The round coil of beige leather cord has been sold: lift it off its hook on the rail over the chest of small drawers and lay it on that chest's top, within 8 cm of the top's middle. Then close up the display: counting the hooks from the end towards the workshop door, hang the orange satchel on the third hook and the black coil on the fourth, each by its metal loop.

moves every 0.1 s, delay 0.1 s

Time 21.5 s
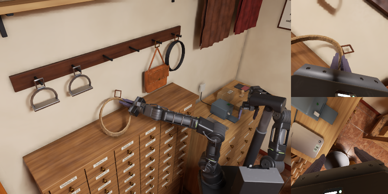C534 R706793604500600500600500495110e715720520 L462702537421512560551459576010e597709474

L514521512484510498500
L515521510484511499500
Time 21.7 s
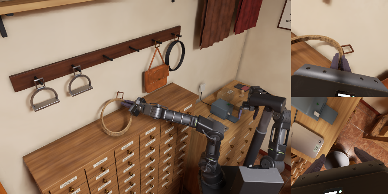C534 R706793604500600500600500495110e715720520 L465707540425522563555467577010e596709476

L516522507484511499500
L517522505485510498500
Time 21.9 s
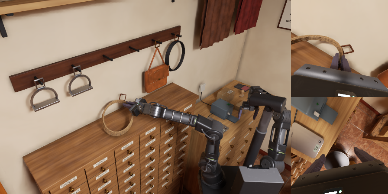C534 R706793604500600500600500495110e715720520 L468712543431530566561474575010e595709477

L517522503485510498500
L517523501484511499500
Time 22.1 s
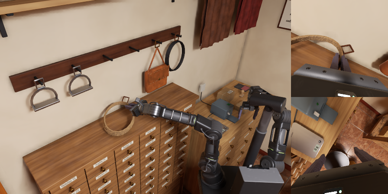C534 R706793604500600500600500495110e715720520 L472719544439542567568483572010e594709478

L518522500484511499500e498499508
L517519498486510499500e499499508
